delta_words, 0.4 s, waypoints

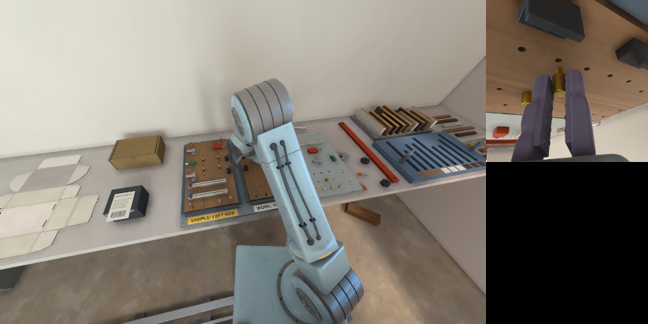R 39 611 542, 18 94 29, -83 -1 56, 11. Base. Head 2 49. Camera 657, 0 76 65, 100 0 0

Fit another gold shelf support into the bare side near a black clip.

R down 8 tipaway 0 close 11 B500500500 E500500
